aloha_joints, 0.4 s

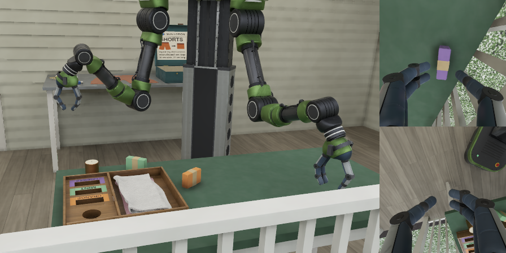R joints 28 8 129 -22 -101 -156, 424 -450 204, 0 0 -100, -45 89 0, 23, tips 0 -20 145, 12 19 147, -12 19 147. L joints 43 24 86 -9 -70 -167, 504 632 96, 0 0 -100, 56 83 0, 46, tips 0 32 146, 12 -31 147, -12 -31 147. Torso joints 629. Base. Camera 1646 584 575, -90 -35 -28, -37 93 3
[0.742, 0.410, 1.499, -0.160, -1.227, -2.907, 0.36, 0.000, 0.032, 0.146, 0.012, -0.031, 0.147, -0.012, -0.031, 0.147, 0.493, 0.137, 2.248, -0.387, -1.762, -2.725, 0.18, 0.000, -0.020, 0.145, 0.012, 0.019, 0.147, -0.012, 0.019, 0.147, 0.629, 0.000, 0.000, 0.000]

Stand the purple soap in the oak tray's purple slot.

[0.746, 0.391, 1.403, -0.158, -1.110, -2.902, 0.36, 0.000, 0.032, 0.146, 0.012, -0.031, 0.147, -0.012, -0.031, 0.147, 0.493, 0.137, 2.248, -0.387, -1.762, -2.725, 0.18, 0.000, -0.020, 0.145, 0.012, 0.019, 0.147, -0.012, 0.019, 0.147, 0.629, 0.000, 0.000, 0.000]
